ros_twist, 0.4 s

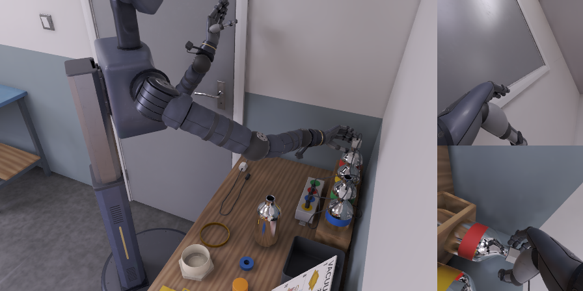R 810 -293 227, 67 -69 -27, 73 68 7, 57, tips 15 12 125, 21 83 125, 5 85 125, -15 79 121, -28 81 109. L 449 108 695, 69 -35 64, -2 -88 -47, 96, tips 15 12 123, 21 -106 124, 4 -106 125, -13 -107 122, -28 -104 102. Base. Camera -111 -1081 987, 33 75 -57, 92 -40 0

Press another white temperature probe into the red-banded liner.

right_twist: {linear: {x: -0.059, y: 0.062, z: 0.032}, angular: {x: 0.00, y: 0.00, z: 0.00}}
right_gripper: {position: 0.056}
right_thumb: {thumb_x: 0.000, thumb_y: 0.000, thumb_z: 0.000}
right_index: {index_x: -0.001, index_y: -0.003, index_z: 0.001}
right_middle: {middle_x: -0.001, middle_y: -0.003, middle_z: 0.000}
right_ring: {ring_x: 0.001, ring_y: -0.003, ring_z: 0.000}
right_little: {little_x: 0.001, little_y: 0.004, little_z: 0.000}
left_twist: {linear: {x: 0.000, y: 0.001, z: -0.001}, angular: {x: 0.00, y: 0.00, z: 0.00}}
left_gripper: {position: 0.096}
left_thumb: {thumb_x: 0.000, thumb_y: 0.000, thumb_z: 0.000}
left_index: {index_x: 0.000, index_y: 0.000, index_z: 0.000}
left_middle: {middle_x: 0.000, middle_y: 0.000, middle_z: 0.000}
left_ring: {ring_x: 0.000, ring_y: 0.000, ring_z: 0.000}
left_little: {little_x: 0.000, little_y: 0.000, little_z: 0.000}
cmd_vel: {linear: {x: 0.000, y: 0.000}, angular: {z: 0.002}}
